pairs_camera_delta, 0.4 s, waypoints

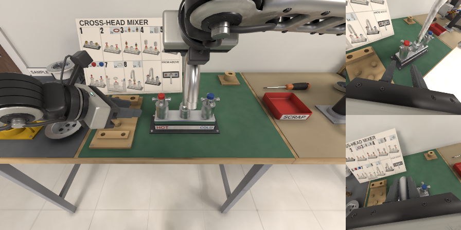R 40 -144 332, -1 -15 99, 100 0 1, 22. L -110 -17 389, 57 3 82, 71 49 -51, 40. Base. Head -1 44. Camera 398, 0 -72 -69

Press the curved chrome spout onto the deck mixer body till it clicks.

R: position x=+0 y=+0 z=+0 grip=+28 | L: position x=+0 y=+0 z=+0 | base forward=+0 left=+0 turn_left=+0.0
